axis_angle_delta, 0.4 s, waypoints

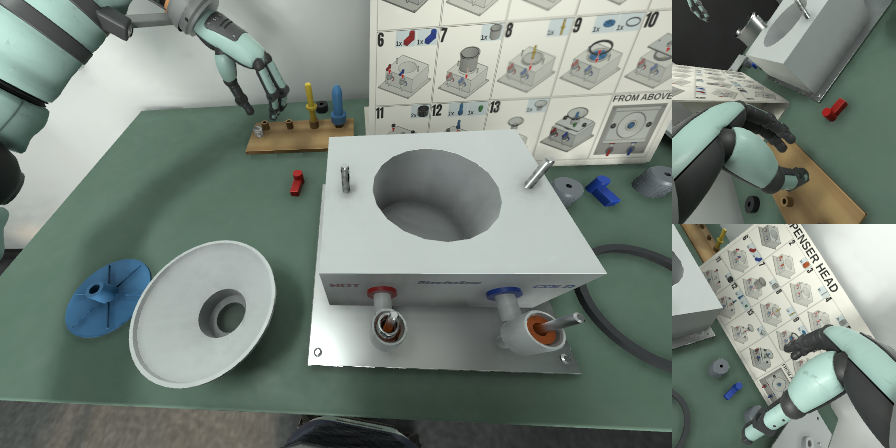R 534 -307 219, 0 0 -100, 90 43 0, 81, tips 13 -10 103, 18 89 104, 3 90 105. L 646 192 89, 0 0 -100, 11 99 0, 29, tips 13 -18 104, 20 -60 106, 6 -60 106. Base. Camera 317 14 285, 55 14 -83, 14 -99 -7

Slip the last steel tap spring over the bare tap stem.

right position: -0.1 0.0 0.1; rotation: 0.78 -0.49 -0.39 0.1; thumb: 0.0 0.0 0.0; index: 0.0 0.0 0.0; middle: 0.0 0.0 0.0
left position: -0.1 0.0 0.1; rotation: 0.53 -0.80 -0.28 0.1; gripper: 2.9; thumb: 0.0 0.0 0.1; index: 0.0 -0.1 0.0; middle: 0.0 0.0 0.0
base: 4.8 4.9 0.1
